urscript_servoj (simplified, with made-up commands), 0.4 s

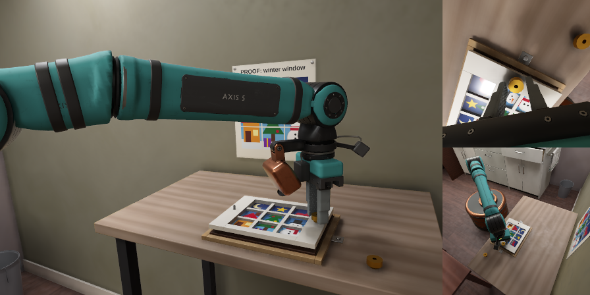R joints 44 33 65 0 82 -167, 726 -630 52, 0 0 -100, -83 -56 -1, 33. Camera 93 -699 326, 90 39 -20, 39 -92 -6
servoj([0.7598, 0.5774, 1.1345, 0.0058, 1.4235, -2.9201])
rq_move(178)

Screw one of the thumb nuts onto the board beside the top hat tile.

servoj([0.7576, 0.5797, 1.1303, -0.0028, 1.4290, -2.9232])
rq_move(218)
